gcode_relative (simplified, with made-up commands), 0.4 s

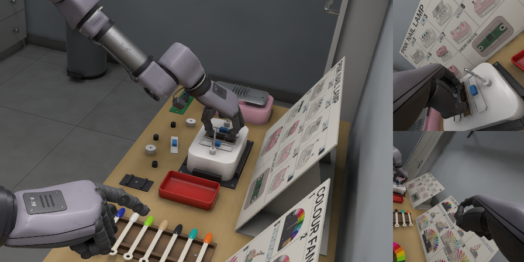R 329 -200 292, 35 33 -88, 64 60 48, 0, tips 32 78 95, 26 110 122, 5 41 64, -11 37 59, -27 36 54. L 328 456 74, 0 26 -97, -98 -19 -5, 29, tips 15 -25 124, 22 -69 125, 5 -69 126, -11 -41 66, -27 -38 59. Base. Camera 537 -627 759, -21 82 -53, 95 30 10

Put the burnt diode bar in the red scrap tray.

T2 G91 G1 X0.0 Y0.0 Z0.0 A0.0 B0.0 C0.0 S11.7
T2 M100 (thumb) -0.1 -7.1 -0.5
T2 M100 (index) -1.1 11.8 0.0
T2 M100 (middle) 0.0 8.6 0.0
